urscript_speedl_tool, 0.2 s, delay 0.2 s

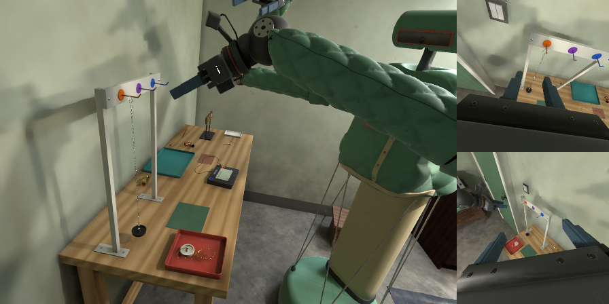R 57 -88 934, -68 44 -59, -71 -19 68, 110. L -90 123 542, -81 57 12, 15 0 99, 40. Camera 642, 5 43 90, 99 -12 0

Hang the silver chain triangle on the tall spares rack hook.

speedl(in_tool([0.000, 0.001, 0.003, 0.00, 0.00, 0.00]), a=5) # right
rq_move(0) # right
speedl(in_tool([0.000, -0.002, 0.002, 0.00, 0.00, 0.00]), a=5) # left
rq_move(162) # left
